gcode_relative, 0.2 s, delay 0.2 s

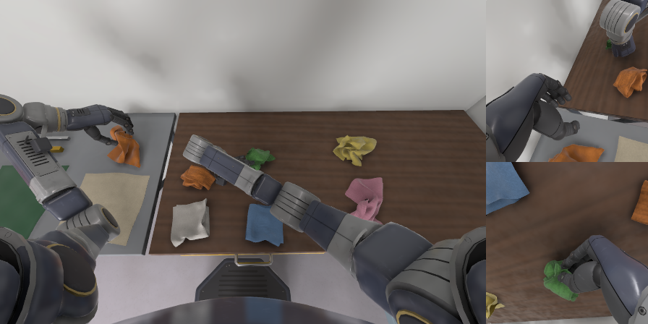R 491 -26 844, 40 -87 -30, -12 27 -95, 1, tips 16 38 125, 21 54 127, 2 53 126, -12 47 122, -27 49 110. L 495 372 1002, 15 -19 -97, -61 75 -25, 40, tips 15 -19 125, 21 -74 126, 4 -75 125, -12 -75 122, -28 -77 109. Base. Head 0 57. Camera 103 2 1471, 54 0 -84, 0 -100 0

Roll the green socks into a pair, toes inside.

T1 G91 G1 X-1.9 Y5.0 Z-1.8 A1.7 B1.0 C0.1 S0.0
T2 G91 G1 X0.0 Y0.0 Z0.0 A0.0 B0.0 C0.0 S39.3
